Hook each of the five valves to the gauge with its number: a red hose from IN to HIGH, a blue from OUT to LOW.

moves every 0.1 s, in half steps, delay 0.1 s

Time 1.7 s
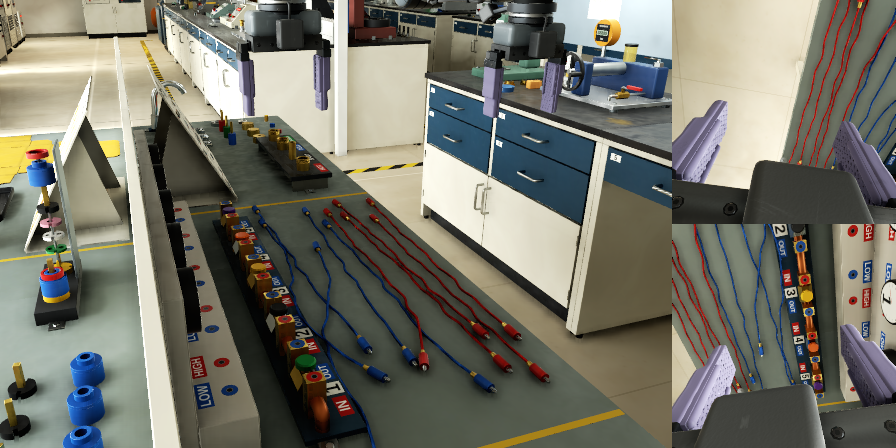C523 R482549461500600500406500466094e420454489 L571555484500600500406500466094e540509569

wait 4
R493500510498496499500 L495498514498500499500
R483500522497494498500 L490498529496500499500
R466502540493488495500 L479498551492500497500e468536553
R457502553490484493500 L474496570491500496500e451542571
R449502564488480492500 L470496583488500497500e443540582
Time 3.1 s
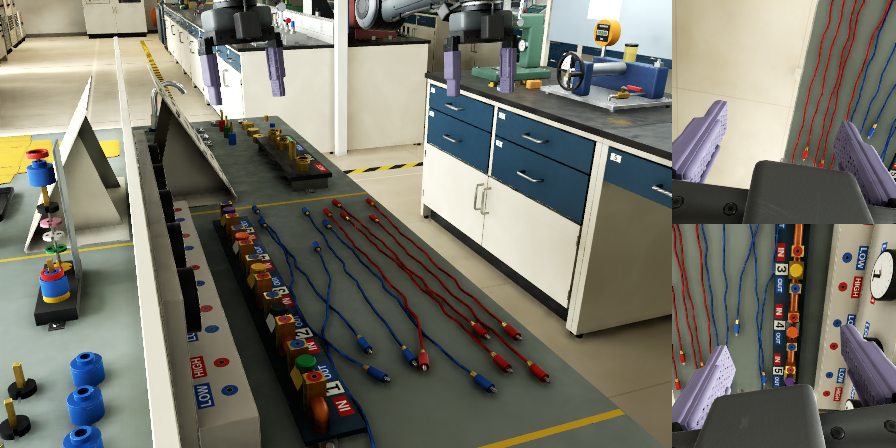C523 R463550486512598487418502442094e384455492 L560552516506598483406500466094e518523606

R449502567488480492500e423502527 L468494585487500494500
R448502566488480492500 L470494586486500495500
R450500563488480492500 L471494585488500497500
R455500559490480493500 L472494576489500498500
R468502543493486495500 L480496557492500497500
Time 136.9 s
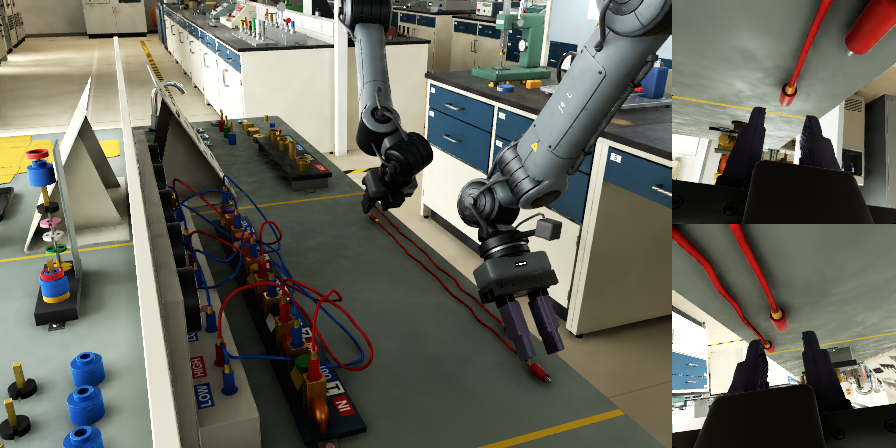C523 R519620551476571567406500466032e514523577 L568620416524570433594500534032e581507411

hold
hold
hold
R501508498500500500489 L500508500500500500489
R501516498 L500516500
R501516498 L500518500
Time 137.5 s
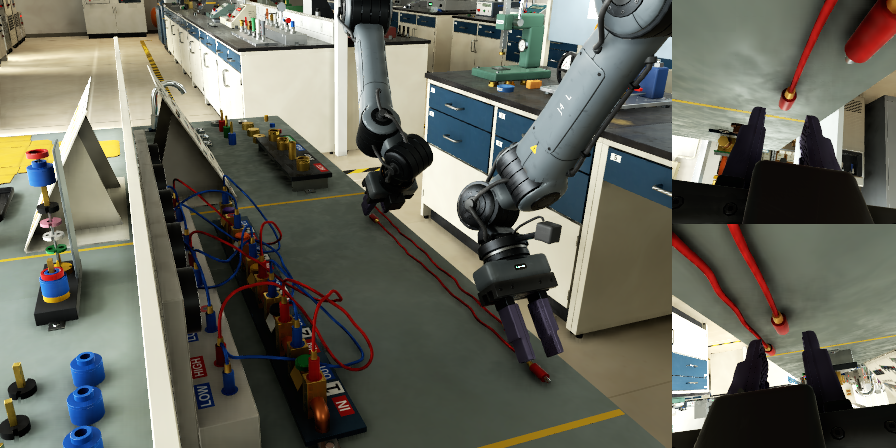C523 R519622551476571567406500466032e514523576 L567622416524571433594500534032e581507412

R500516500 L500516500
R500514500 L500514500
R498512499 L500512500
R500508500 L500508500
hold
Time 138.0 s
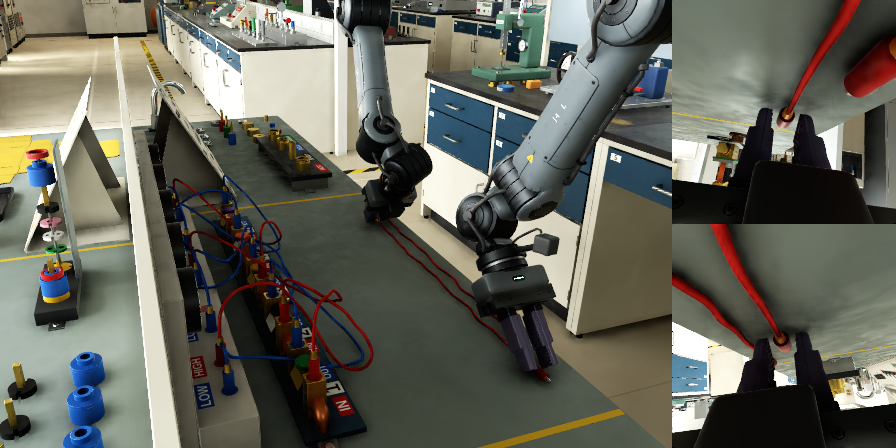C523 R519626551476571567406500466021e513523572 L567625416524571433594500534021e580510415

hold
R500500500500500500479 L500500500500500500479
hold
hold
hold
hold
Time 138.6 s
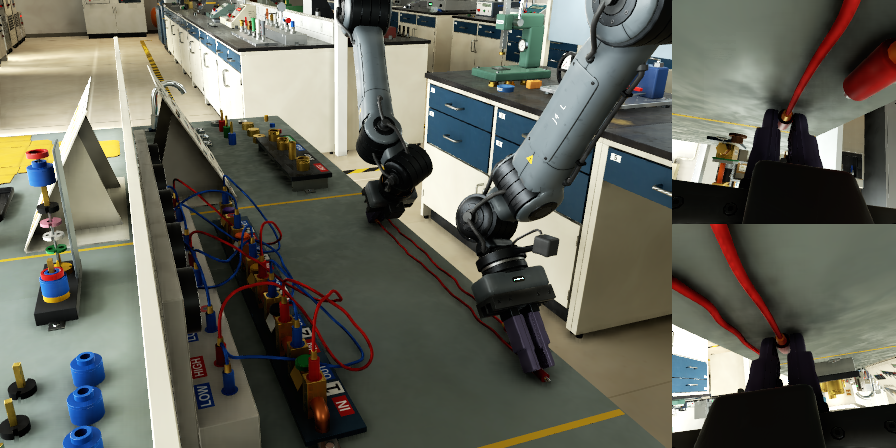C523 R519626551476571567406500466012e513523572 L567626416524571433594500534011e580510415

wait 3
R502492501 L500494500
R500484500 L497484501
R498472496497502501500 L493470500501498503500
R491460492494502501500 L486458500504496505500
R481456482487504501500 L469454506508492510500
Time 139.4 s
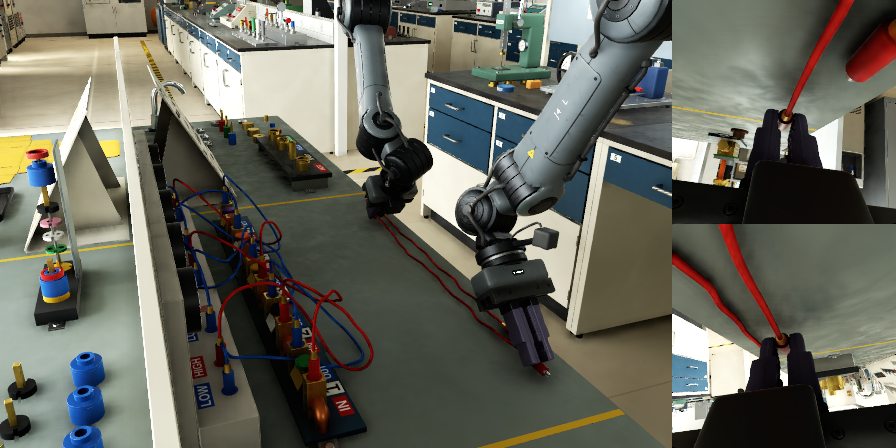C523 R519621550477572566405499467011e514523578 L566621416523571434594501535011e581506410

R472456474480508501500 L454456507510488517500
R462460467474512502500 L439460511516484523500
R459466460471514504500 L429464512518482527500
R456468455468514505500 L424466511518482527500
R453468456468514505500 L422466512520482528500
